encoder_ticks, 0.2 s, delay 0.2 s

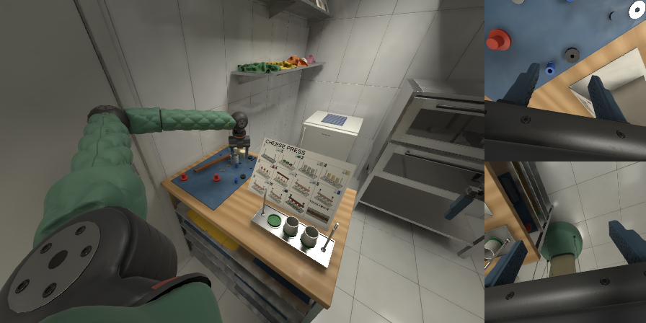R joints 92 53 -81 118 -84 98 -114, 670 -213 1200, 0 0 -100, 0 -100 0, 110. L joints 105 78 -113 105 -89 82 73, 678 580 1052, -1 -1 -100, 72 -69 0, 66. Torso joints 765. Base. Head 42 34. Camera 128 62 1542, 61 55 -57, 67 -74 0
3098,2649,1124,3394,1092,3168,752,110,3243,2940,768,3248,1036,2976,2875,66,765,0,0,2048,2526,2437

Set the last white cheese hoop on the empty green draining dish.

3099,2650,1125,3394,1094,3169,752,110,3227,2902,751,3094,1059,2944,2757,66,763,0,0,2048,2526,2437
